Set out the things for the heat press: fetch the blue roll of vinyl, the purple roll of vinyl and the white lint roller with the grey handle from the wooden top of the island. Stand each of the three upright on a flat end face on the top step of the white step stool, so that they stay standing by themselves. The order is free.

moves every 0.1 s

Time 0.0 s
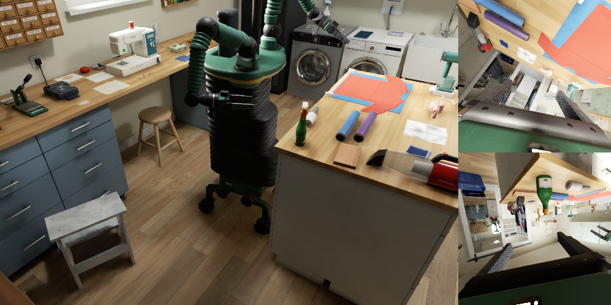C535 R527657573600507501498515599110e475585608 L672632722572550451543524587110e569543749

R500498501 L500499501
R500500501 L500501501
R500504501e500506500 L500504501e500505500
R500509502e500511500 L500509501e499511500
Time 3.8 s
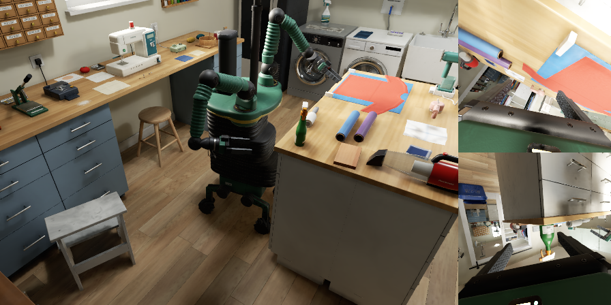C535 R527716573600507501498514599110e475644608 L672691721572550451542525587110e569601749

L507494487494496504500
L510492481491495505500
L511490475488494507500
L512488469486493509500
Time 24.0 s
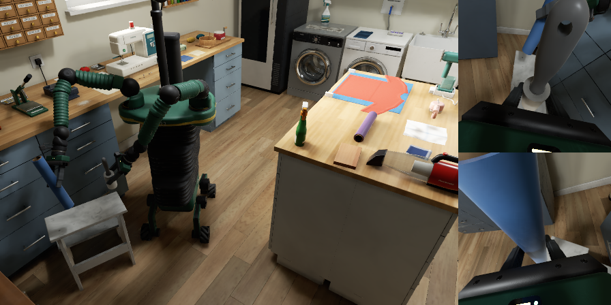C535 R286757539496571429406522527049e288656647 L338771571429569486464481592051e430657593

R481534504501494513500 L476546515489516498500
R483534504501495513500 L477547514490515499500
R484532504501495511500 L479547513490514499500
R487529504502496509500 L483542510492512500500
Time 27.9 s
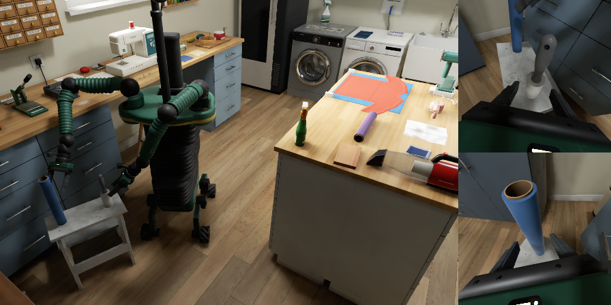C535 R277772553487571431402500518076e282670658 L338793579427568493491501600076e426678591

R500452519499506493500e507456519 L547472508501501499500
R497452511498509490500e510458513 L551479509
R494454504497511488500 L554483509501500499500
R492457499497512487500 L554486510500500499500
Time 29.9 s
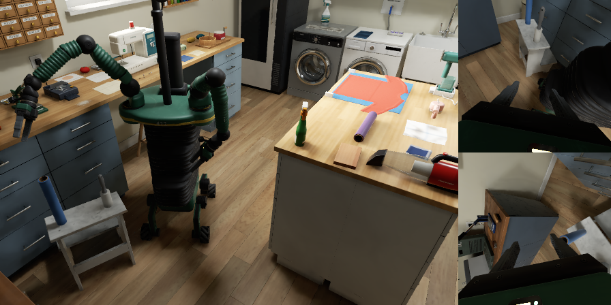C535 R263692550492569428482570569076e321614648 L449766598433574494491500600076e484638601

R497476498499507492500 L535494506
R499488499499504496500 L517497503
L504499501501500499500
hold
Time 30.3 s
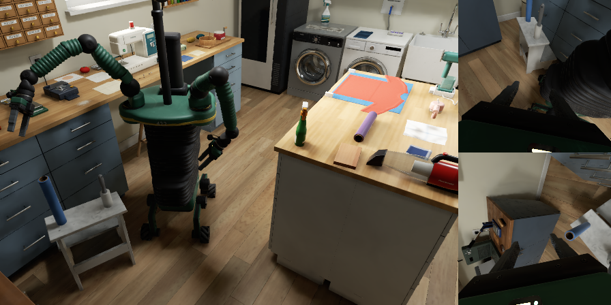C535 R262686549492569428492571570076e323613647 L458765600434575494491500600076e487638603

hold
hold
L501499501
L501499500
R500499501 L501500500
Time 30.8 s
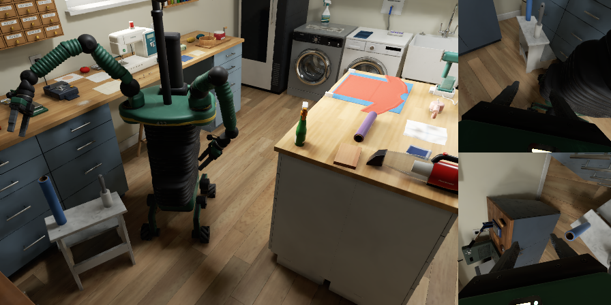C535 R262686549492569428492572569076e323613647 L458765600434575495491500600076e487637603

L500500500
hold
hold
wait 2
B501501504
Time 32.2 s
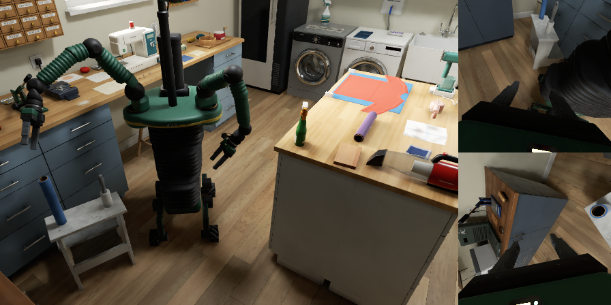C535 R293687521504569428481571567076e338613628 L479765603436575484475500597076e507638611

B513520553
B514522558
B515524562
B515526566
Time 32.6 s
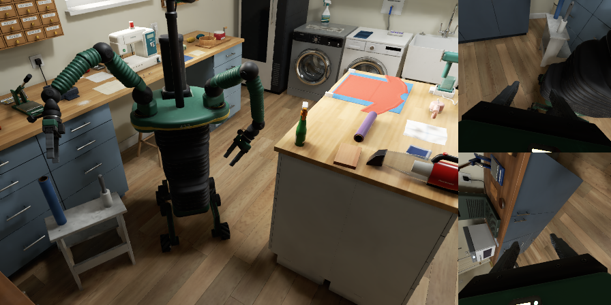C535 R332686497517569430469571563076e357613610 L501765610440575473459500591076e527638623

B516527570
B517528573
B518529575
B518531578
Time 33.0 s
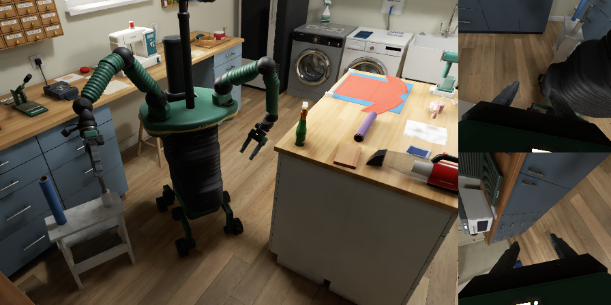C535 R386686477531569435456571555076e386613593 L526765624447575461440500580076e549638642

B518532580
B518532582
B519532584
B519533585
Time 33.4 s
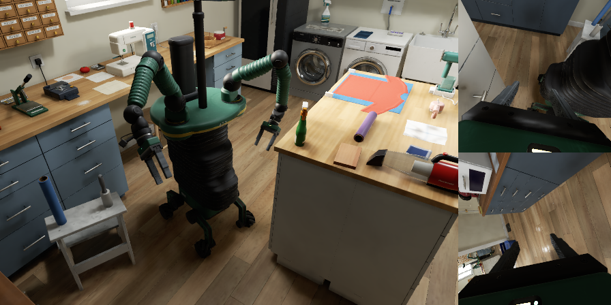C535 R451686470547569445444571542076e422613582 L550765647458575449422500563076e567638670

B519533585
B519534585
B520534586
B520533585
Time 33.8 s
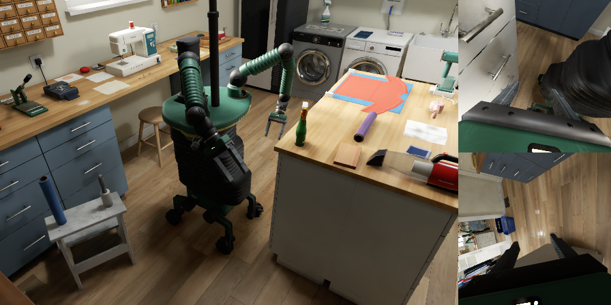C535 R518686479559569459435571526076e461613581 L568765676473575440409500540076e579638703

B519532584
B518532583
B518532581
B518531579
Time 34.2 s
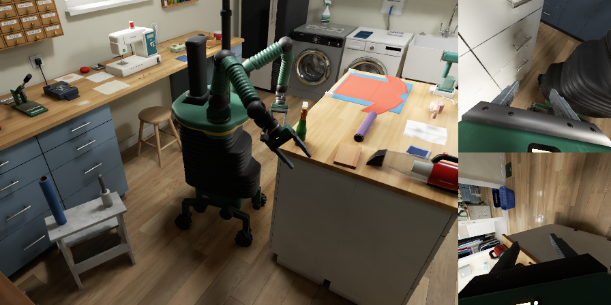C535 R579686505568569475431571509076e499613588 L578765707489575435401500516076e582638736

B518530577
B517529574
B516527571
B516526567
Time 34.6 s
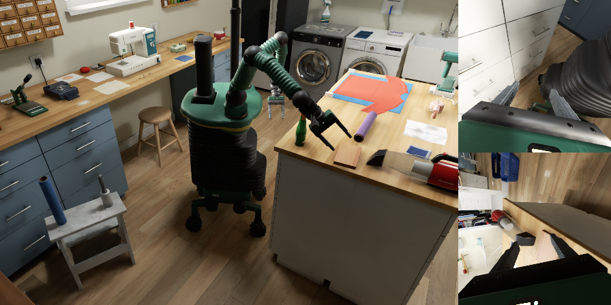C535 R627686540572569491430571493076e530613603 L581765738504575434400499494076e577638766

B515525563
B514523560
B513521556
B512519551
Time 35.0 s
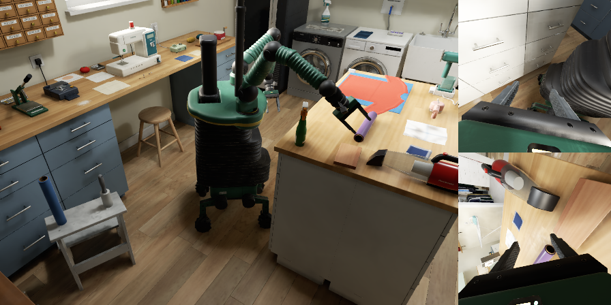C535 R659686576572569504433571481076e552613620 L577765762516575436403500475076e569638789

B511518545
B510516540
B508513536
B507511531
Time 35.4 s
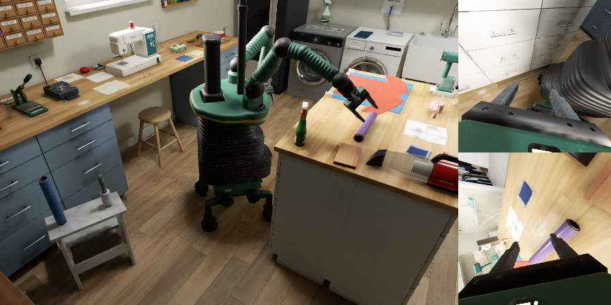C535 R676686604571569513436571472076e565613634 L572766778524575438407499463076e560638804

B506509525
B505507519
B503505513
B502503507
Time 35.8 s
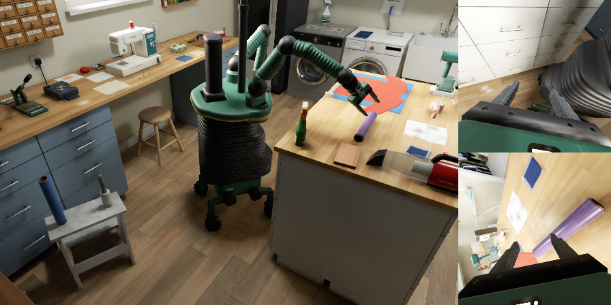C535 R684686619570569517438571468076e570613642 L569766785528575440409499458076e556638811

hold
hold
hold
hold
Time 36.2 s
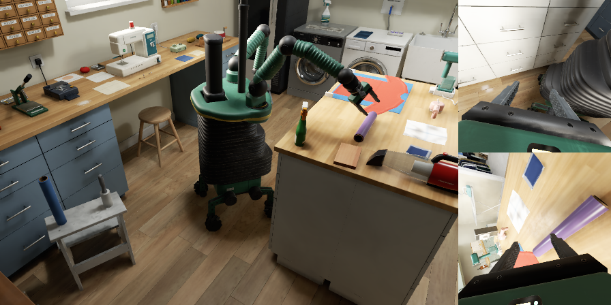C535 R684686619570569518438571468076e571613642 L569765786528575440410500457076e555638811

hold
hold
R498499499506502502500
R497500498512504503500
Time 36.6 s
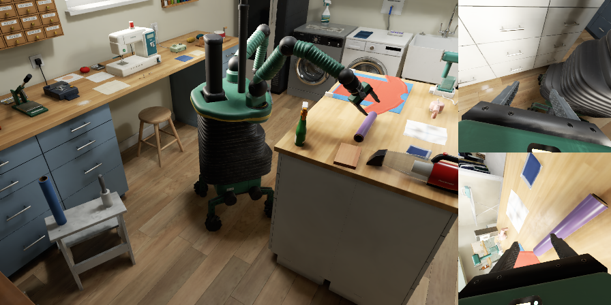C535 R684686619569569520436572473076e571614642 L569765786528575440410500457076e555638811

R496501497515506505500
R495501497516507506500
R495501497517507506500
R496501497517506506500
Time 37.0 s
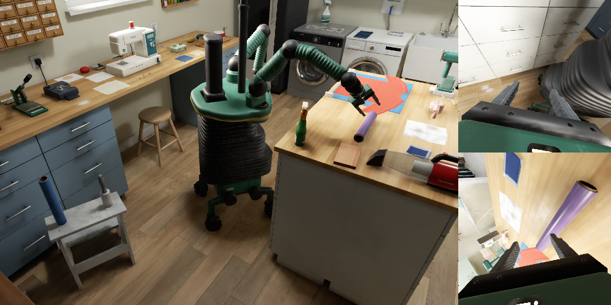C535 R682688617566569530428569497076e574617638 L569765786528575440410500457076e555638811

R496502497516506508500
R496502497516506508500
R496502498515507509500
R496502498515507509500
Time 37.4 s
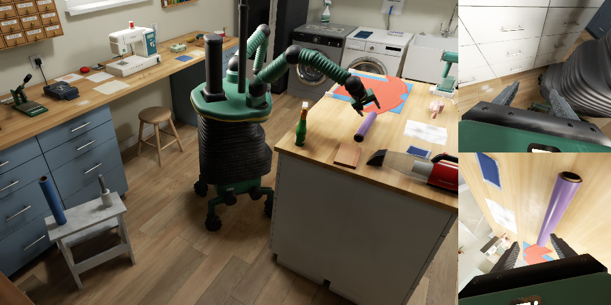C535 R681689616560570540420558519076e578622634 L569765786528575440410500457076e555638811

R496503499515506510500
R496504498514506511500
R496504499514506511500
R496504499513507511500
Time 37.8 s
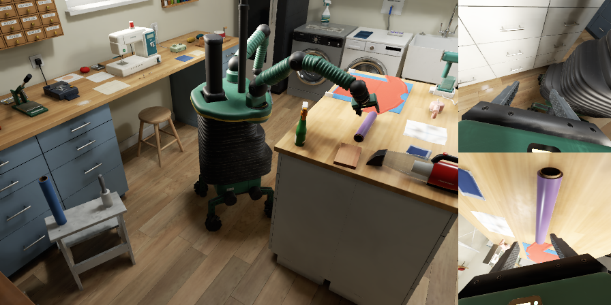C535 R680691615552570549415538536076e583628630 L569765786528575440410500457076e555638811

R496505499513507512500
R497507500512506513500
R498509501512506513500
R498511502511506513500
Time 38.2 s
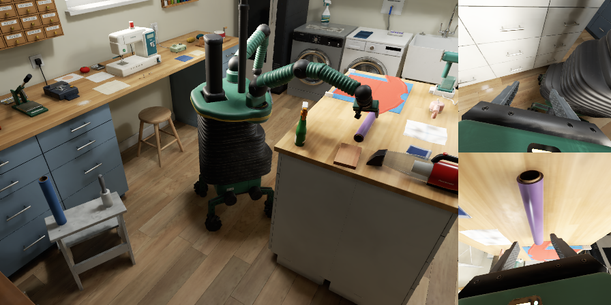C535 R679695615544570557414514549076e588637626 L569765786528575440410500457076e555638811

R500516505509506511500
R502519507507505509500
R502513506504503505500
R500504503501501502500
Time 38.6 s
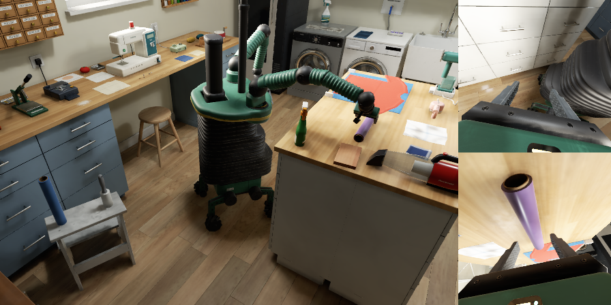C535 R680702617539570560416500555076e592644624 L569765786528575440410500457076e555638811

hold
hold
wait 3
R499497502
hold
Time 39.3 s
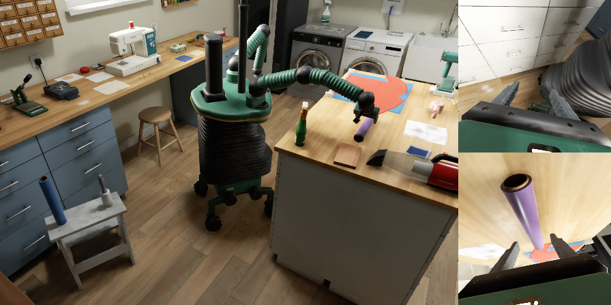C535 R680702617539570560416500555076e592644625 L569765786528575440410500457076e555638811

hold
R499498501
hold
hold
R503511508
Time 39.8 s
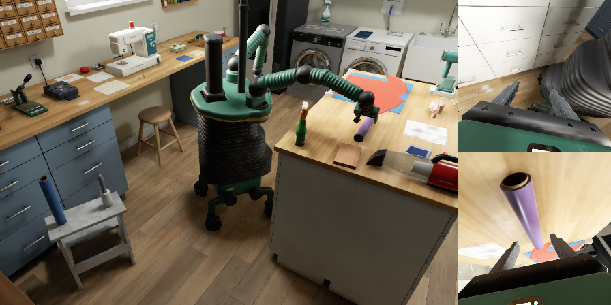C535 R681702618539570560416500555076e593644625 L569765786528575440410500457076e555638811

R508524515
R512531519
R512530519
R510524517500499499500
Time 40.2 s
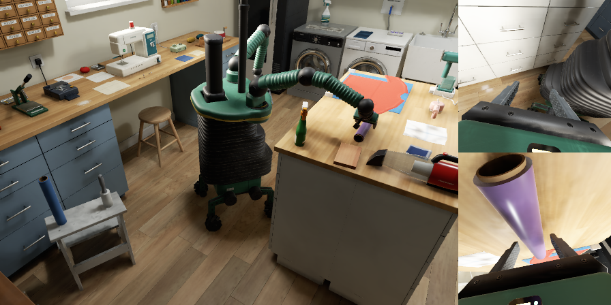C535 R686715625539570560416500554076e596647627 L569765786528575440410500457076e555638811

R507517513
R503508507
hold
hold
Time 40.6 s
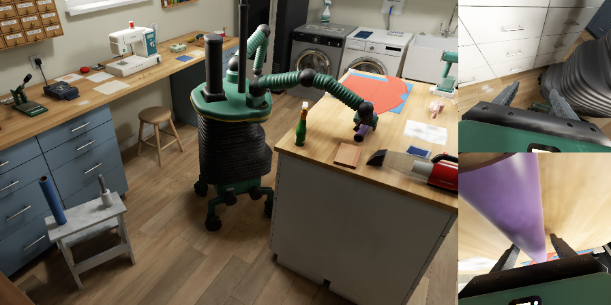C535 R687719628539569561416500554076e597649627 L569765786528575440410500457076e555638811

R498498500500500500460
R499498500500500500460
R499498500500500500460
R499498501500500500460
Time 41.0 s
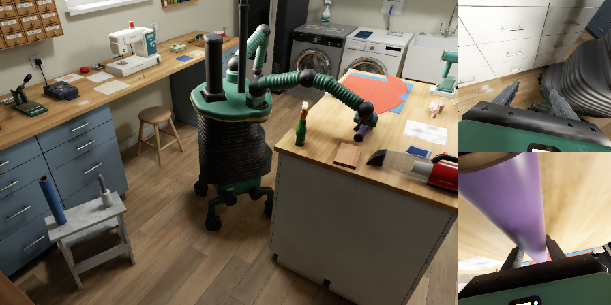C535 R687719628539569561416500554049e598649627 L569765786528575440410500457076e555638811

R498498501500500500490
R498498501500500500490
R499498501499500500490
hold
hold
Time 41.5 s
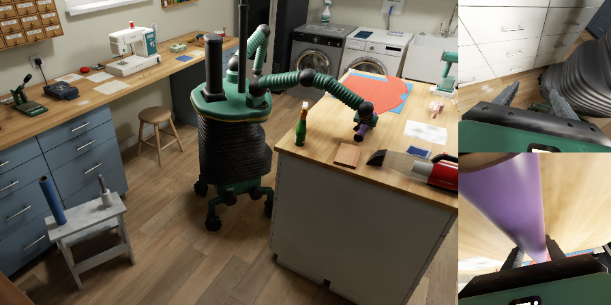C535 R687719628539570560416500554049e597649627 L569765786528575440410500457076e555638811

hold
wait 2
R498484500500501500500
R498469500
R497454498499500499500
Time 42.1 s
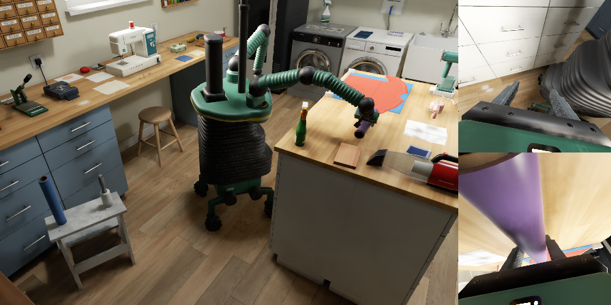C535 R687711627539570560416500555049e596646628 L569765786528575440410500457076e555638811

R495449496497498497500
R492456489494496492500
R489469483491494488500
R487478479490493486500
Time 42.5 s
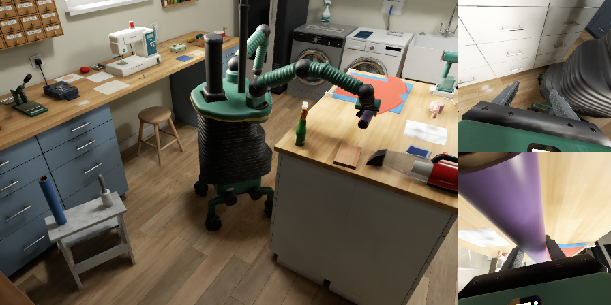C535 R684696622545570556414517548049e591637629 L569765786528575440410500457076e555638811

R486482477489493486500
R486485477488493486500
R487486478487492487500
R487486479486492488500
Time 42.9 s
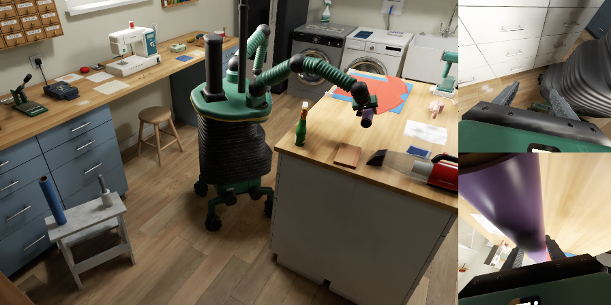C535 R679690612553569549415541533049e584631628 L569765786528575440410500457076e555638811

R487487479486493488500
R487488480487494489500
R489490483489495491500
R493493491493497495500
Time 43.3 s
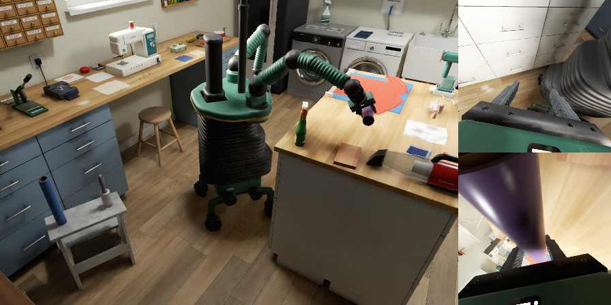C535 R675686604559569541420558518049e577626627 L569765786528575440410500457076e555638811

hold
hold
hold
hold
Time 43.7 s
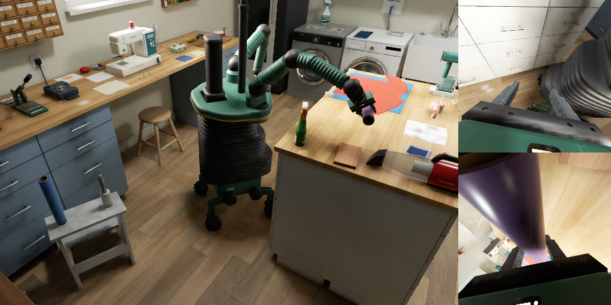C535 R675686604560569541420558517049e577625628 L569765786528575440410500457076e555638811

B499500498
B496499492
B491498484
B486497475
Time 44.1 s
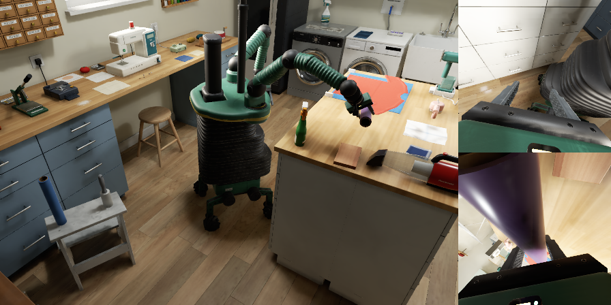C535 R669686598561569539421558520049e573625625 L569766783526575439408499460076e556638809

B482496467
B477495459
B473494451
B469494444
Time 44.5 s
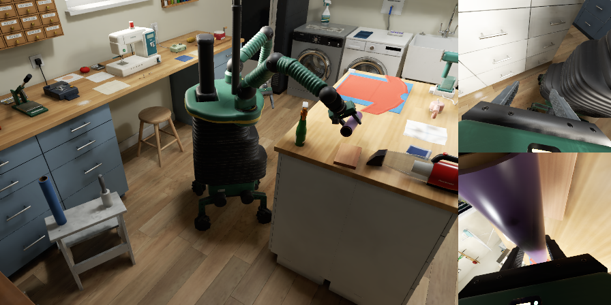C535 R643686572565569530424558530049e553625614 L568765769517575436404499473076e559638798

B466494438
B463493433
B460493428
B458493424
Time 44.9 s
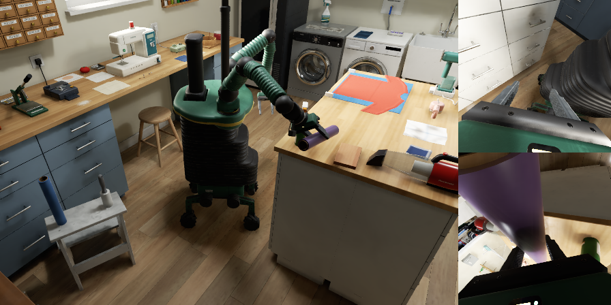C535 R595687540570569516432558546049e518625600 L564765748504575434400499494076e561638780

B456493421
B455492419
B455492418
B455493418
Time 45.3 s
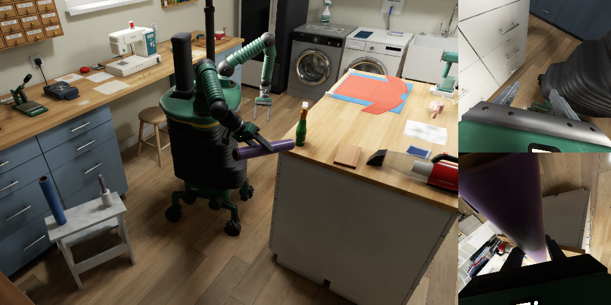C535 R532687516572569499446558561049e473625593 L553765726488575435402499518076e558638758

B455493419
B456492421
B458492423
B460493427
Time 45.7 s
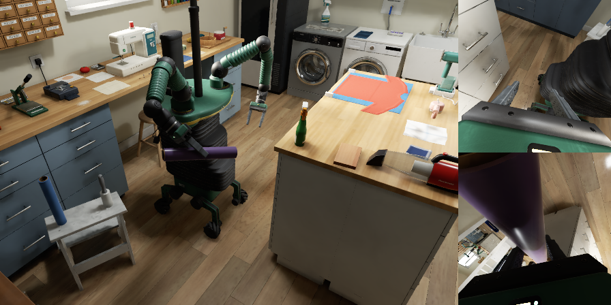C535 R468686509570569481462558572049e428625598 L537765707473575440409500541076e550638737

B462494431
B465494436
B468494442
B472494449
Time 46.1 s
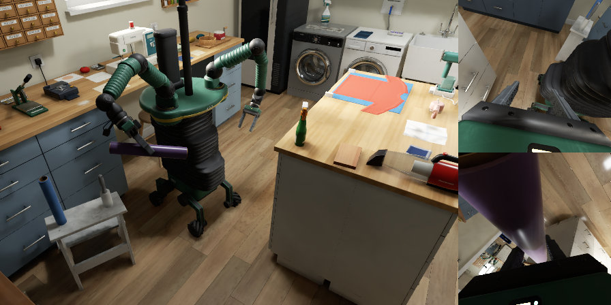C535 R417686514565569469476558578049e393625610 L522765696462575446418500557076e540638722

B476495456
B480496464
B485497473
B490498481
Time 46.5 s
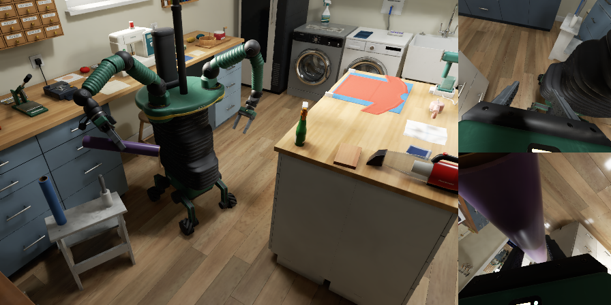C535 R390686521562569462484558580049e374625619 L514765691457575450424500565076e532638714

B494499489
hold
hold
hold
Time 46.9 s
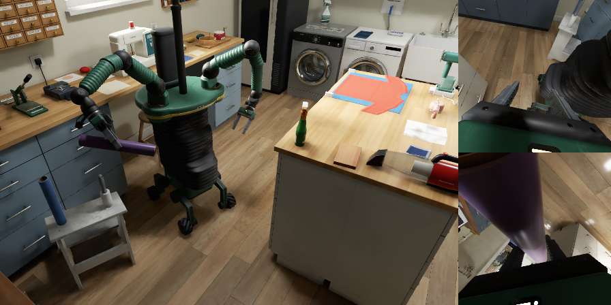C535 R388686522561569462485558580049e371625621 L513765691456575451425499566076e531638713

hold
hold
R487509507495498504500
R476521512489495508500
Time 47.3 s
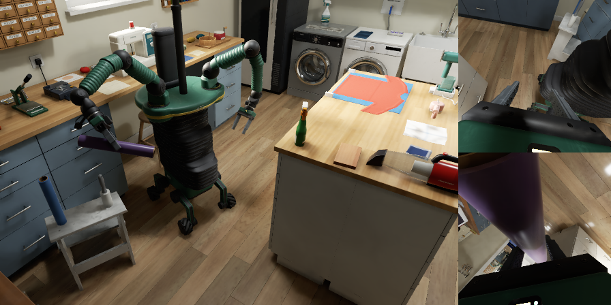C535 R384689523559569459481561577049e370625622 L513765691456575451425499566076e531638713

R468529516486493510500
R465531517486493512500
R464531517487493513500
R464532516487493514500
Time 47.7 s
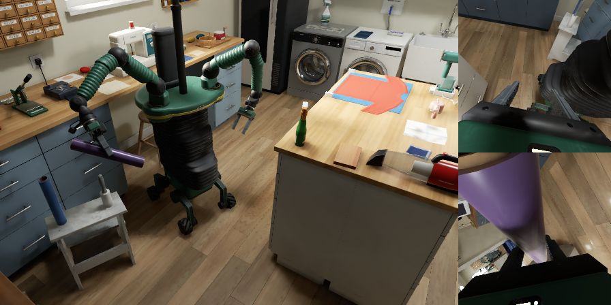C535 R370703529552570451462571560049e364623627 L513765691456575451425500566076e531638713

R465532517487492514500
R465532517488492515500
R464532517489493515500
R465533517489493515500
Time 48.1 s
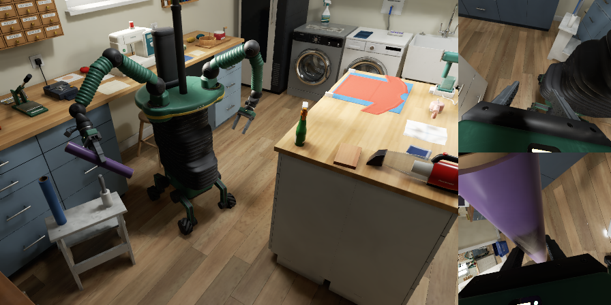C535 R355718535544570444442570542049e357625630 L513765691456575451425500566076e531638713

R465533517489492516500
R464533517490492516500
R464533517491493517500
R465533517491493517500
